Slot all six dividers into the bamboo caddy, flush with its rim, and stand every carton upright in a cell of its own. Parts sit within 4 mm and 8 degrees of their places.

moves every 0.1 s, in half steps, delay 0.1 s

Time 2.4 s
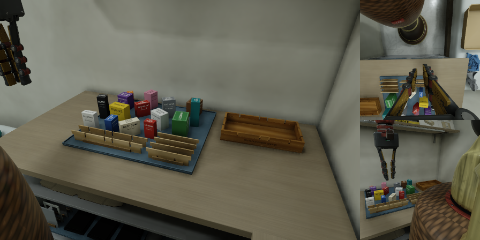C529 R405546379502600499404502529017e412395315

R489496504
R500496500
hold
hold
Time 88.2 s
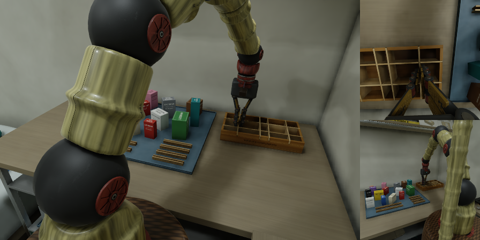C529 R561619454500600501404500527003e512493379

hold
hold
hold
hold
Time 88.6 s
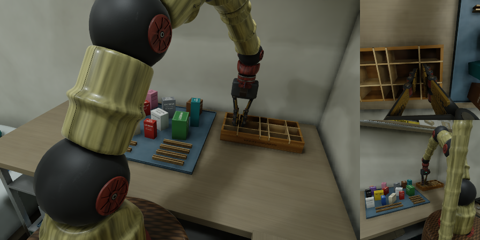C529 R561619454500600501404500527013e512494379

hold
hold
R497472499
R493444498
R477412499
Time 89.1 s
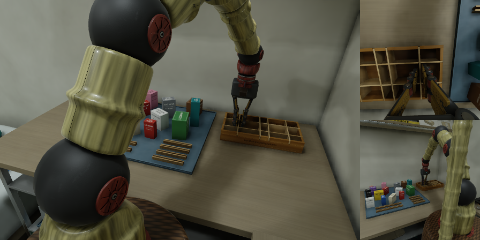C529 R561614454500600501404500528013e510491377

R453398497499500498529
R414396495
R380410494
R361444494
